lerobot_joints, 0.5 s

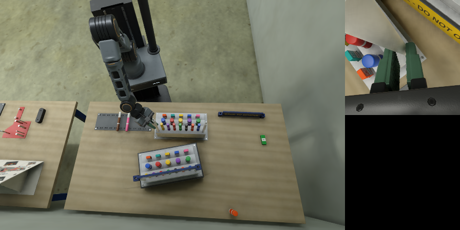R joints 7 20 131 95 32 -136, 492 48 1024, 51 47 -72, 67 -74 0, 13. Torso joints 590. Base. Camera 834 122 1934, -38 4 -92, 26 96 -6
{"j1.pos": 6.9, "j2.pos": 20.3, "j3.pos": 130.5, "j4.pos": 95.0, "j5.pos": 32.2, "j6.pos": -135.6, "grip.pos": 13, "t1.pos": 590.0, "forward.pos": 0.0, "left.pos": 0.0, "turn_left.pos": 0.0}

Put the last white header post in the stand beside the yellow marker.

{"j1.pos": 6.9, "j2.pos": 25.6, "j3.pos": 130.3, "j4.pos": 102.9, "j5.pos": 33.0, "j6.pos": -144.9, "grip.pos": 0, "t1.pos": 590.0, "forward.pos": 0.1, "left.pos": 0.0, "turn_left.pos": 0.0}
